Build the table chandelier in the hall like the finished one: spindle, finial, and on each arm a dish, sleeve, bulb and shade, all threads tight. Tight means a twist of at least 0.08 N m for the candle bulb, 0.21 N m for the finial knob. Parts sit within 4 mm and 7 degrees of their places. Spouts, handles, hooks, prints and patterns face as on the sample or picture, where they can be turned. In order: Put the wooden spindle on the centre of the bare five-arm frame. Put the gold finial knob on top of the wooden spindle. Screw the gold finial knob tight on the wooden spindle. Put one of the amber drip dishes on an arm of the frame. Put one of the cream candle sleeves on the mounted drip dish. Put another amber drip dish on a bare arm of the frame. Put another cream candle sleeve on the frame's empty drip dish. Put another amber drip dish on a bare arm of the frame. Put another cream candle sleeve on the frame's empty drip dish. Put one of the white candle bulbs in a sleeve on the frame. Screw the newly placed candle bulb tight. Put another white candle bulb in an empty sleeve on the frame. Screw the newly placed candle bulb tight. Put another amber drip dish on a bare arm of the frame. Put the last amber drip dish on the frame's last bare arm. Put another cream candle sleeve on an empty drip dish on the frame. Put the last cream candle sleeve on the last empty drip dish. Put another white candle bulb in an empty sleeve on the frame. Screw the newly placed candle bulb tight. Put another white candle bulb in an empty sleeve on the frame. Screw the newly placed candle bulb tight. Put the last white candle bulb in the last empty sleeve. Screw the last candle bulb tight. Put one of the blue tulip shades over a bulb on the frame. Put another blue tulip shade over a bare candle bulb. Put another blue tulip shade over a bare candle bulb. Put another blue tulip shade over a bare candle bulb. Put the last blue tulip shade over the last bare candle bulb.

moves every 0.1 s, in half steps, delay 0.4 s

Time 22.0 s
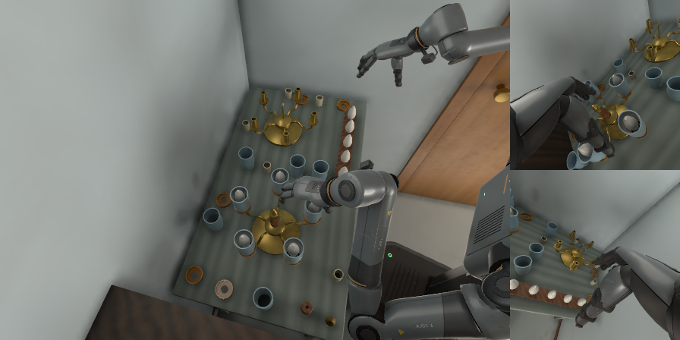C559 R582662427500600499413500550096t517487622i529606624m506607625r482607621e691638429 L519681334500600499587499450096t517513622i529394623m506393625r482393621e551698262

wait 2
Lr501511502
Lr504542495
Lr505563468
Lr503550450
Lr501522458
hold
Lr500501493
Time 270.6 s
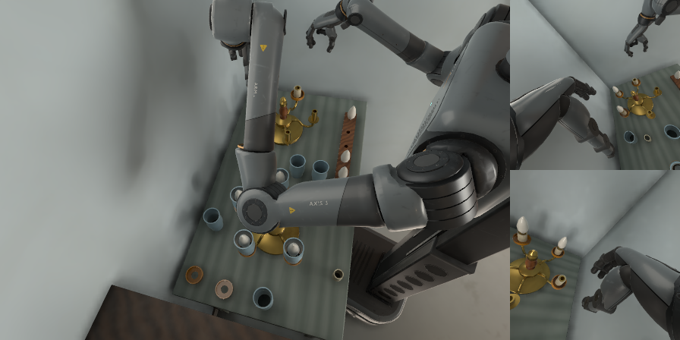C559 R543670481500600500416500555051t517513623i527580624m506580625r487541567e635663433 L482622401500600500510500400096t517513622i529394623m506393625r487460567e492630309

Le512520521
Le525538543
Le531542549
Le533536549
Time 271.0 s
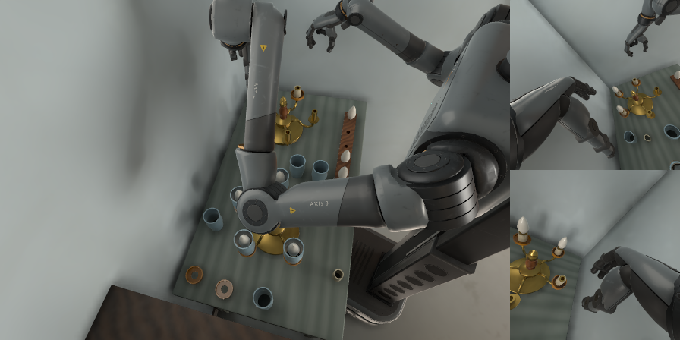C559 R544669481500600500416500555051t517513623i527580624m506580625r487541567e635663433 L483621401500600500510500400096t517513622i529394623m506393625r487460567e492630309

Le535532550
Le534526544
hold
L498500501
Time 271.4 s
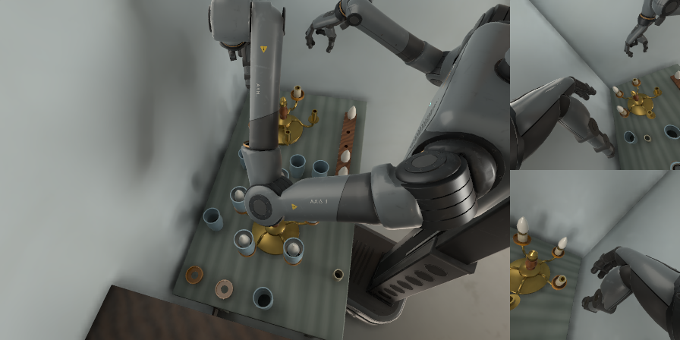C559 R543669481500600500416500555051t517513623i527580624m506580625r487541567e634663433 L483621401500600500510500400096t517513622i529394623m506393625r487460567e499638319

hold
hold
hold
L496514480500494500500t500496501i500503501m500504500e493508469
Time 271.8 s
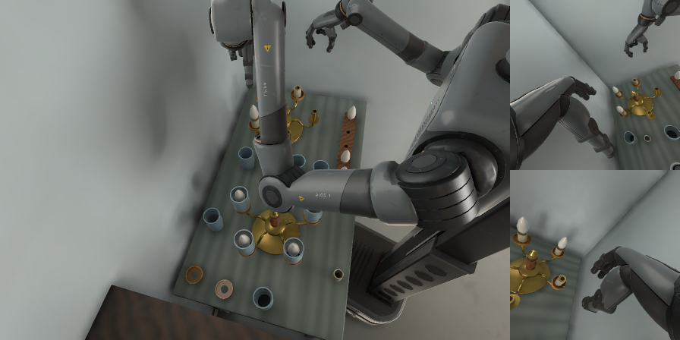C559 R543669481500600500416500555051t517513623i527580624m506580625r487541567e635663433 L483622401500600500510500400096t517513622i529394623m506393625r487460567e503642325

L488530458500486500500t500491502i499509501m500509500e485514427
L480550433500478500500t500490501i499511501m500512500e484516386
L474566412500472500500i500505500m500505500e503530374
L473574402501470498500t500495500i500504500m500505500
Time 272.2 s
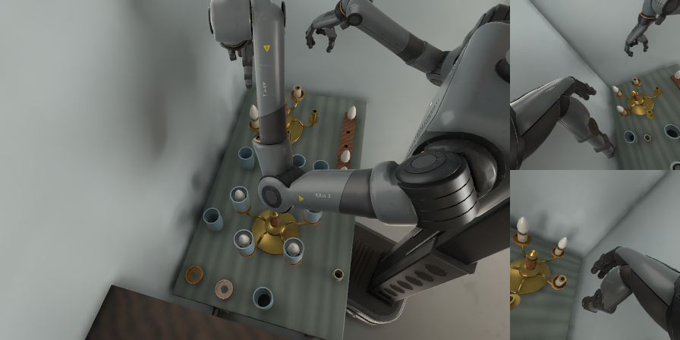C559 R543669481500600500416500555051t517513623i527580624m506580625r487541567e635663433 L482623400500600500512500401096t517512622i529395624m506394625r487460567e502642322

L473574402501468498500t500496501
L475574405500468500500t500488501i499507500m500507500r500500497
L473574406498468501500t500497500i500501500m500501500r500500499
L472574404498468501500t500502499r500500501
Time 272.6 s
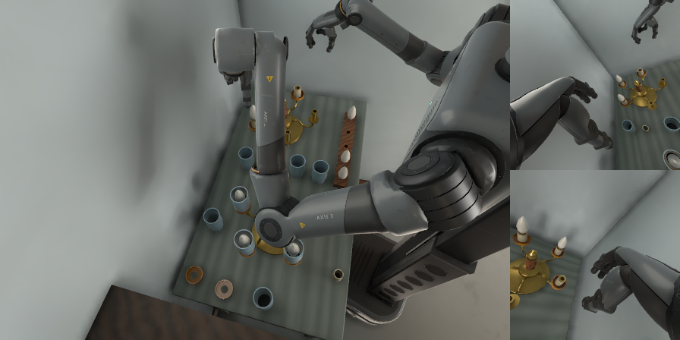C559 R543669481500600500416500555051t517513623i527580624m506580625r487541567e634663433 L478634385500600500528500404081t517502623i528405625m506404625r487460567e504649297

R500500500 L471576400498468501500
L471574400498468499500r500500501
L472574402499468498500
L472576404500468500500t500501500
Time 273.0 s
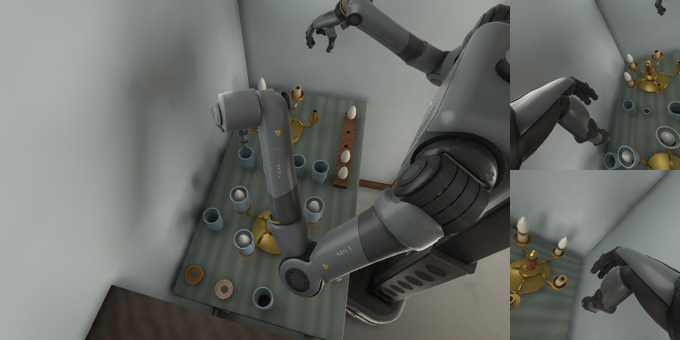C559 R543669481500600500416500555051t517513623i527580624m506580625r487541567e634663433 L472653361500600500553500415071t517496624i528408625m506408625r487460566e518658277

L472574404498468501500
L472574404498468501500
L472576402498468501500
L474578403498468501500
